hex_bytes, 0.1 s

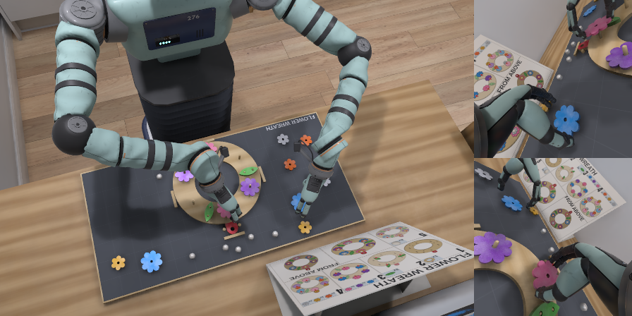R 23 1064 325, 0 100 0, 63 0 -77, 46, tips 12 10 105, 20 68 105, 5 68 105. L 239 1078 356, 0 100 0, 28 0 96, 63, tips 12 -1 105, 20 -77 105, 5 -78 105. Base. Camera 1128, 4 91 41, 100 -5 0

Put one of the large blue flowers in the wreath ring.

8097FD8218008008009D3800800800800800800800800800801800819800800800364800800800800800800800800800800800800
